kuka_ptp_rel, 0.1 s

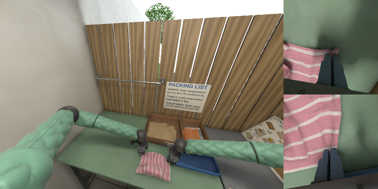R joints 74 40 -112 110 -111 48 -13, 621 -72 16, 0 29 -96, 100 0 0, 2. L joints 73 42 -110 110 -113 60 -15, 629 128 15, 0 -10 -99, 100 0 0, 2. Torso joints 832. Base. Camera 154 23 821, 86 22 -46, 25 -97 0

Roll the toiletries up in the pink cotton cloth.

R: PTP_REL {A1 0.25, A2 0.20, A3 0.15, A4 0.36, A5 0.17, A6 0.26, A7 0.02}
R: GRIP(0.0)
L: PTP_REL {A1 0.24, A2 0.14, A3 0.14, A4 0.43, A5 0.13, A6 0.31, A7 0.14}
L: GRIP(0.0)
